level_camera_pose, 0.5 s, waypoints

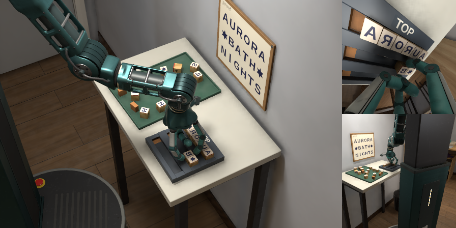R 15 1318 1035, 16 93 -34, 42 -38 -82, 40, tips 0 30 107, 23 13 153, -24 14 153. Base. Camera 1357, -2 74 67, 100 2 0
R504829509516593466542462418040t500500500i500500500m500500500 B500500500

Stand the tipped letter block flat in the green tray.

R504825509516593466542462418040i499500501
